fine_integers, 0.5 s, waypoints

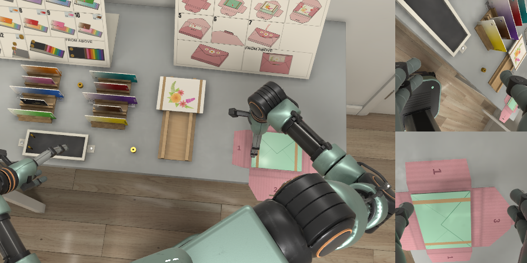R 334 -402 71, 1 -1 -100, 79 -62 1, 122, tips 0 -70 145, 12 69 146, -12 69 147. L 530 118 137, 18 -56 -81, 8 -81 58, 101, tips 0 60 146, 12 -58 147, -12 -58 147. Base. Camera 92 -50 1308, 25 -16 -95, -54 -84 0
33413,-40229,7104,28126,13726,124,12221,0,-7043,14511,1152,6897,14648,-1151,6879,14659,53043,11789,13743,25233,1675,1993,10078,0,5953,14550,1152,-5835,14666,-1151,-5835,14666,0,0,0

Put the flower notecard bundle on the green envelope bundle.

51056,-31453,8776,28099,13717,98,12148,0,-7034,14516,1151,6834,14663,-1151,6870,14666,53065,11840,13723,25215,1677,1975,10066,0,5915,14589,1151,-5771,14698,-1152,-5771,14698,11,5,2
